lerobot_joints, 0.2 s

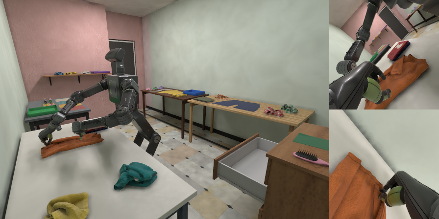R joints 70 9 -97 62 34 -68 67, 614 -62 819, 0 -26 -96, 100 0 0, 0, tips 16 38 125, 16 53 126, 7 45 63, -10 43 56, -22 42 51. L joints 50 51 -72 94 129 -53 -93, 408 102 879, 5 -44 -90, 21 88 -42, 17, tips 14 -25 124, 15 -69 125, 7 -44 74, -9 -41 66, -22 -39 59. Torso joints 458. Base. Camera 561 1328 1370, -58 -77 -27, -80 60 -2
{"right_j1.pos": 70.0, "right_j2.pos": 8.6, "right_j3.pos": -96.8, "right_j4.pos": 61.7, "right_j5.pos": 34.3, "right_j6.pos": -67.5, "right_j7.pos": 66.7, "right_grip.pos": 0, "right_thumb_x.pos": 16.5, "right_thumb_y.pos": 38.3, "right_thumb_z.pos": 124.9, "right_index_x.pos": 16.3, "right_index_y.pos": 52.9, "right_index_z.pos": 126.0, "right_middle_x.pos": 6.7, "right_middle_y.pos": 44.8, "right_middle_z.pos": 63.0, "right_ring_x.pos": -10.0, "right_ring_y.pos": 43.3, "right_ring_z.pos": 55.8, "right_little_x.pos": -21.7, "right_little_y.pos": 41.7, "right_little_z.pos": 50.6, "left_j1.pos": 49.9, "left_j2.pos": 50.7, "left_j3.pos": -71.6, "left_j4.pos": 94.0, "left_j5.pos": 128.5, "left_j6.pos": -52.8, "left_j7.pos": -92.7, "left_grip.pos": 17, "left_thumb_x.pos": 14.4, "left_thumb_y.pos": -24.8, "left_thumb_z.pos": 123.8, "left_index_x.pos": 14.9, "left_index_y.pos": -69.3, "left_index_z.pos": 125.3, "left_middle_x.pos": 6.5, "left_middle_y.pos": -43.8, "left_middle_z.pos": 74.0, "left_ring_x.pos": -9.5, "left_ring_y.pos": -40.8, "left_ring_z.pos": 66.2, "left_little_x.pos": -21.6, "left_little_y.pos": -39.0, "left_little_z.pos": 59.5, "t1.pos": 457.6, "forward.pos": 0.0, "left.pos": 0.0, "turn_left.pos": 0.0}

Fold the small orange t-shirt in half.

{"right_j1.pos": 70.0, "right_j2.pos": 8.6, "right_j3.pos": -96.8, "right_j4.pos": 61.8, "right_j5.pos": 34.3, "right_j6.pos": -67.6, "right_j7.pos": 66.8, "right_grip.pos": 0, "right_thumb_x.pos": 20.5, "right_thumb_y.pos": 79.0, "right_thumb_z.pos": 103.2, "right_index_x.pos": 25.7, "right_index_y.pos": 12.5, "right_index_z.pos": 99.9, "right_middle_x.pos": 6.7, "right_middle_y.pos": 44.5, "right_middle_z.pos": 63.1, "right_ring_x.pos": -10.1, "right_ring_y.pos": 43.5, "right_ring_z.pos": 55.6, "right_little_x.pos": -21.0, "right_little_y.pos": 40.8, "right_little_z.pos": 51.3, "left_j1.pos": 47.4, "left_j2.pos": 46.7, "left_j3.pos": -71.0, "left_j4.pos": 91.4, "left_j5.pos": 130.2, "left_j6.pos": -54.5, "left_j7.pos": -95.7, "left_grip.pos": 17, "left_thumb_x.pos": 14.5, "left_thumb_y.pos": -24.6, "left_thumb_z.pos": 123.8, "left_index_x.pos": 14.8, "left_index_y.pos": -69.5, "left_index_z.pos": 125.3, "left_middle_x.pos": 6.5, "left_middle_y.pos": -43.8, "left_middle_z.pos": 73.8, "left_ring_x.pos": -9.5, "left_ring_y.pos": -40.8, "left_ring_z.pos": 66.3, "left_little_x.pos": -21.4, "left_little_y.pos": -39.0, "left_little_z.pos": 59.1, "t1.pos": 457.6, "forward.pos": -0.1, "left.pos": 0.0, "turn_left.pos": 0.0}
